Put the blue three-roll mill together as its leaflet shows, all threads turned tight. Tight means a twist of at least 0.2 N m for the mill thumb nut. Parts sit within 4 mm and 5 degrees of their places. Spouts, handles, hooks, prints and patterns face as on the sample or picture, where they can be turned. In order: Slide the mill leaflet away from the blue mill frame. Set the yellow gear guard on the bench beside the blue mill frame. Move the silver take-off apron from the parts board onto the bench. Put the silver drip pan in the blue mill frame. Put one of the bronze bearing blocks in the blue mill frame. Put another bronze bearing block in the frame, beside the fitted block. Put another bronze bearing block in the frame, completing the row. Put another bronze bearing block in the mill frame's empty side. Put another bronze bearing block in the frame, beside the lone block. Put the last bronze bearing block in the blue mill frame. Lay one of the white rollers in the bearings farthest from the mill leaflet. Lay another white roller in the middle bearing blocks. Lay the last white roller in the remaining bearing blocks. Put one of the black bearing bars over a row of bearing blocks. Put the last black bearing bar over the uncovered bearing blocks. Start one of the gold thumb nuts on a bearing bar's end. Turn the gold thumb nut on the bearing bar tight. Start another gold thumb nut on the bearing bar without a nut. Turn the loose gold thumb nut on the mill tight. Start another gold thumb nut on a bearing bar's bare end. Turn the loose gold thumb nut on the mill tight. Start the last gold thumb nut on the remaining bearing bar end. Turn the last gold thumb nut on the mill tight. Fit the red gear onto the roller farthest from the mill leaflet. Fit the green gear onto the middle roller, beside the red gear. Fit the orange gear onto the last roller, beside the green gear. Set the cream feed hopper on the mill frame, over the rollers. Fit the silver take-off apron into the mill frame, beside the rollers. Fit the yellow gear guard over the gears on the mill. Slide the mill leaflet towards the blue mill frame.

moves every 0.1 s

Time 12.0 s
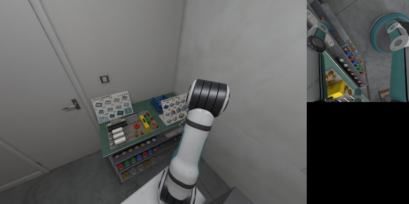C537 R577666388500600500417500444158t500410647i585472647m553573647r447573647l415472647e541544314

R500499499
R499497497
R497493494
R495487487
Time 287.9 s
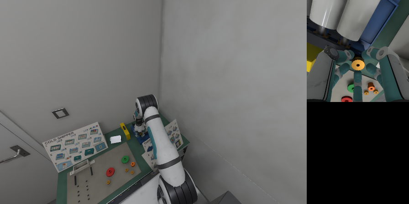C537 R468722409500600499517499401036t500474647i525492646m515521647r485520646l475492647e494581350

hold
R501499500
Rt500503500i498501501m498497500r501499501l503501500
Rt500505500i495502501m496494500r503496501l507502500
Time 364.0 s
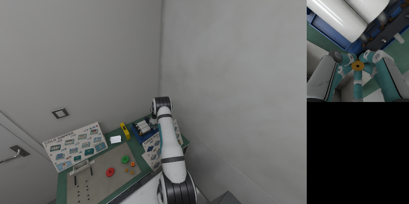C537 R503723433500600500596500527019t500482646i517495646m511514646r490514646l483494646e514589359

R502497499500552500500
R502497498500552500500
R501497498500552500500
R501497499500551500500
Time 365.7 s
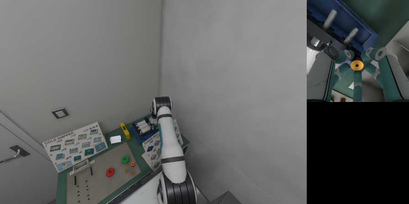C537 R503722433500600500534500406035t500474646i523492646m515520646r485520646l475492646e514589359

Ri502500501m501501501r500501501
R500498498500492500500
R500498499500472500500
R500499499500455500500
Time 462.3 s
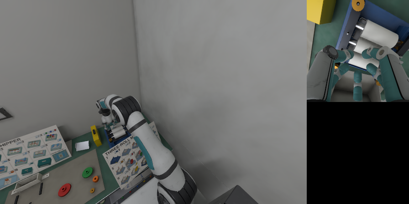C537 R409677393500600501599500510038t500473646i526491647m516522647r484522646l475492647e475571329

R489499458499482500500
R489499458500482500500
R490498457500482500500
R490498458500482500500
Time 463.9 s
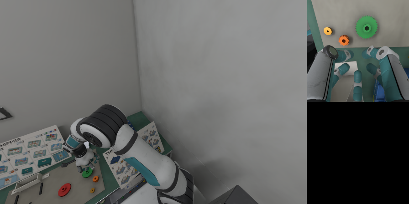C537 R396690322500600500532500595038t500473646i526491647m516522647r484522646l475492647e468558299

R506527466500482500500
R507527466500482501500
R506526466500481501500
R506526467499482500500
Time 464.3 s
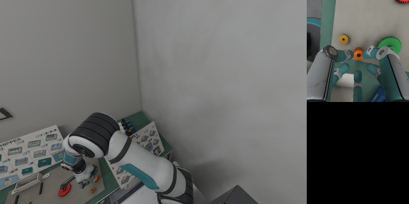C537 R399703307500600501503499600038t500473646i526491647m516522647r484522646l475492647e464561294

R505524469499484500500
R505521473500485500500
R504515480500489500500
R503509488499494501500
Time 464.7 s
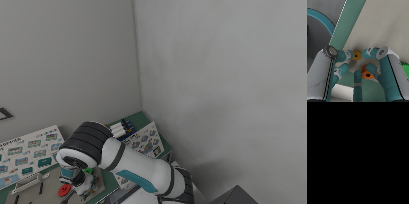C537 R400712297500600500484500599038t500473646i526491647m516522647r484522646l475492647e459565289

R502503495
R501499499500499500500
R501498500
hold
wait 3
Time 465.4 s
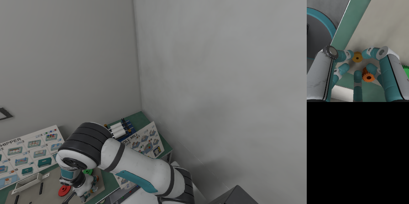C537 R400712296500600500482500598038t500473646i526491647m516522647r484522646l475492647e459566289

R500499501
hold
hold
hold
R502501500
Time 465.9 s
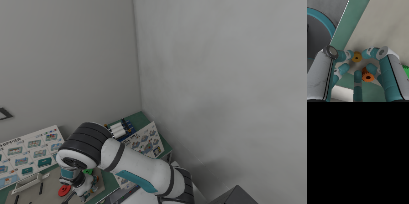C537 R400712297500600500482500598038t500473646i526491647m516522647r484522646l475492647e458566289

R503505500
R504510500
R504513500
R503513500
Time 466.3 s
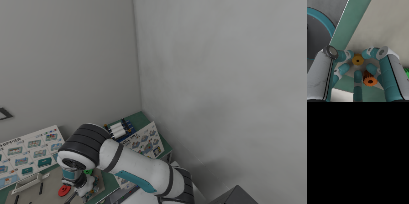C537 R401716297500600500482500598038t500473646i526491647m516522647r484522646l475492647e456568289

R502511500
R502507500
R501502500
R501500500
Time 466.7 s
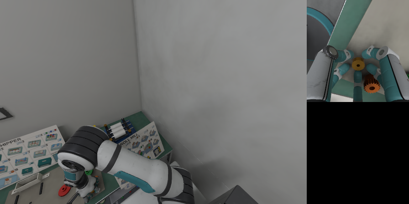C537 R401720297500600500482500598038t500473646i526491647m516522647r484522646l475492647e455571289

hold
Rt500503500i497501500m498497500r502498500l503501500
Rt500506500i494503500m496494500r504495500l507502500
Rt500509500i491504500m494492500r506492500l510503500
Rt500505500i495502500m497495500r503496500l505502500
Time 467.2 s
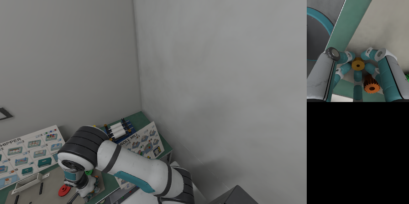C537 R401720297500600500482500598027t500479646i521493647m513518647r487518647l480493647e455571289

Rt500504501i495502500m497495500r503496500l505502500
Rt500501499i497501499m498496498r502498499l504501498
Rt500506496i490503495m493491494r506492495l511503494
Rt500511494i484505491m489485490r509487491l517505490
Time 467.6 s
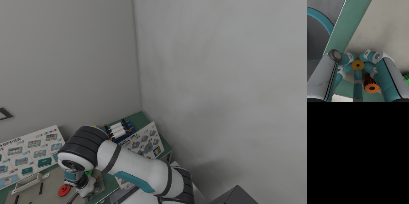C537 R401720297500600500482500598022t500481646i518494647m511515647r489515646l483494647e455571289

Rt500512493i483505489m488484488r510486490l518506489
Rr509487491l517507490
R501498500t500511494i484505490m489485489
R501497500
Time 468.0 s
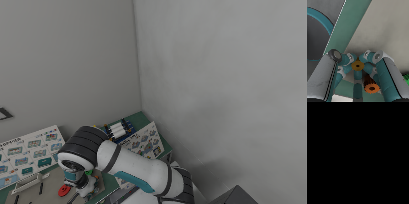C537 R401720297500600500482500598019t500482645i517495646m510515646r490514646l484494646e455571289

R501494500
R502490500
R502486500
R501483500
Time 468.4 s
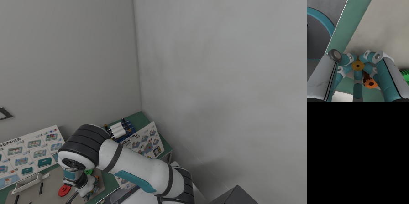C537 R401717297500600500482500598019t500482645i517495646m510515646r490514646l484494646e457568289

R501484499
R501488499
R501493500
Ri484504491m490484489l517508489
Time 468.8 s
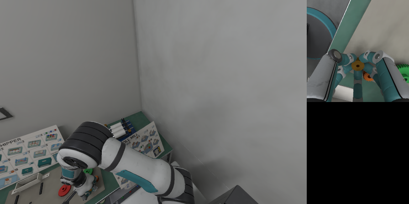C537 R401712297500600500482500598019t500482645i517495646m510515646r490514646l484494646e459565289

R501498500
hold
hold
R502495504500498501500
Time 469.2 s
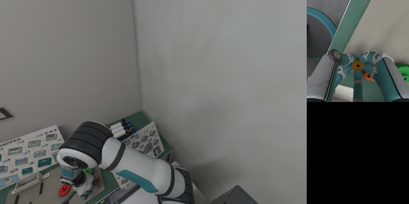C537 R401711297500600500482500598019t500482645i517495646m511515646r490514646l484494646e459565289

R503490510500496501500
R505481519500491500500
R506474527500486500500
R506468533500484500500
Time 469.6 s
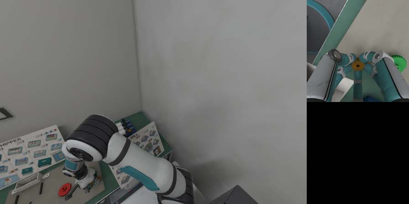C537 R402704305499600500469500595019t500482645i517495646m511515646r490514646l484494646e464561292

R507465536500483500500
R507464538501482500500
R507465538501481500500
R507468538500481500500
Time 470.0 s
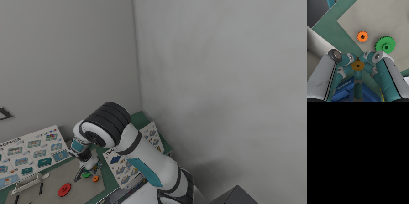C537 R405689322499600500444500583019t500482645i517495646m511515646r490514646l484494646e473554298

R508473540500482499500
R508481544501482499500
R508489547501481500500
R509495548500481500500
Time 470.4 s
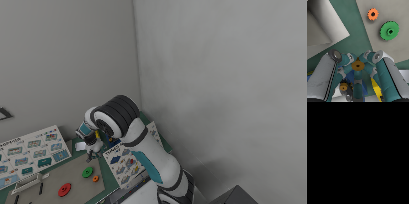C537 R407680341500600500423500564019t500482645i517495646m511515646r490514646l484494646e478553304

R509498549500482500500
R509499550501482500500
R510499550501482500500
R509499550501482501500
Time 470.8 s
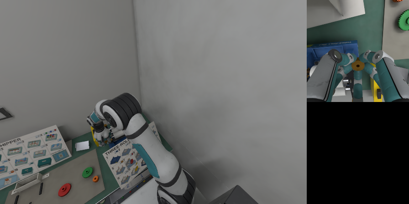C537 R411680363500600500408500540019t500482645i517495646m511515646r490514646l484494646e478557314

R509499550501481500500r508487492l516508490
R509499550501481500500
R509499550500482500500
R510499550500482500500
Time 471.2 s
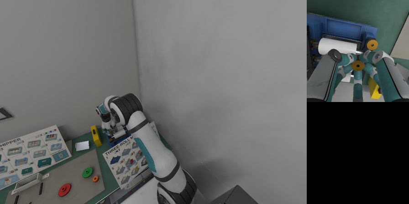C537 R414680386500600499401500512019t500482645i517495646m511515646r490514646l484494646e477565325

R510500550501481501500
R509501550501481501500
R509502550501482500500
R509504550501482500500
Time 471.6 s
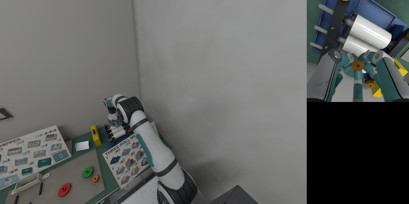C537 R417681409500600499401499484019t500482645i517495646m511515646r490514646l484494646e477577337

R509505549501482500500
R509504545501483500500
R508503540501485501500
R505501529501490501500
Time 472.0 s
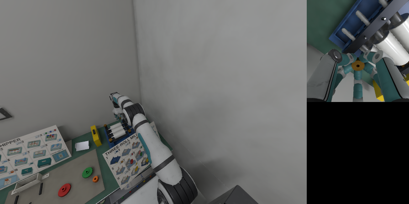C537 R420683429499600500409499459019t500482645i517495646m511515646r490514646l484494646e477595348

R504500516501494500500
R502499506501497500500
R501499501
hold
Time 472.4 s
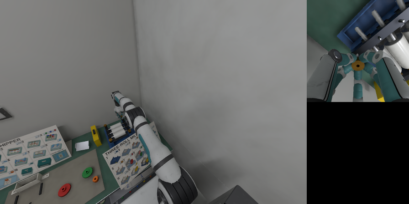C537 R421684434499600500412500453019t500482645i517495646m511515646r490514646l484494646e477602350

hold
hold
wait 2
R502499498
hold
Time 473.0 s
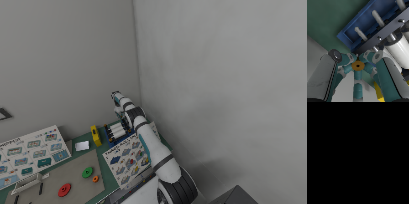C537 R421684433500600500411500454019t500482645i517495646m511515646r490514646l484494646e477602350

hold
hold
R501500500
R501502501499499500500i485504491r507487492l517508489
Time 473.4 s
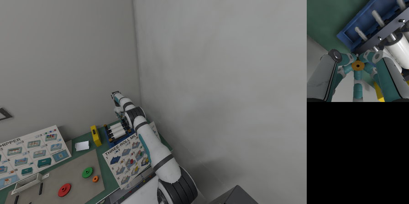C537 R421684434499600500412500453019t500482645i517495646m511515646r490514646l484494646e477602350

R502506501
R502509501
R502509500
R501507499
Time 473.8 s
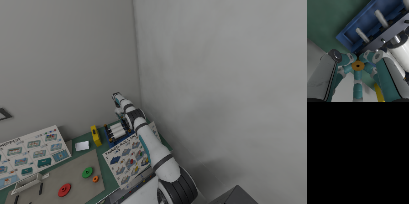C537 R421688434500600499412499453019t500482645i517495646m511515646r490514646l484494646e477606351

R501505499
R502503499
hold
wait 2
R501498499
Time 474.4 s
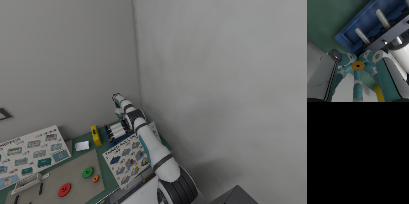C537 R421690434500600499412499453019t500482645i517495646m511515646r490514646l484494646e477607351

hold
R501499499
R501500499500502501500
R502500499500514501500
R502500499500527500500
